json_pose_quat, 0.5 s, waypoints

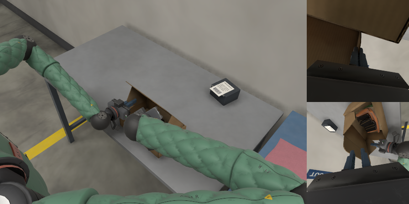R 601 -87 300, 66 40 -63, -74 43 -51, 18. L 715 146 138, 99 6 -15, -7 100 -5, 2. Base. Camera 139 -551 1052, 50 49 -72, 70 -71 1
{"right": {"position": [0.601, -0.087, 0.300], "rotation": [0.427, -0.531, 0.730, -0.037], "gripper": 0.018}, "left": {"position": [0.715, 0.146, 0.138], "rotation": [0.650, -0.043, 0.759, 0.001], "gripper": 0.002}, "base": [0.000, 0.000, 0.000]}

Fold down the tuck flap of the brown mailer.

{"right": {"position": [0.632, -0.085, 0.313], "rotation": [0.383, -0.662, 0.643, -0.042]}, "left": {"rotation": [0.652, -0.043, 0.757, 0.001], "gripper": 0.004}}
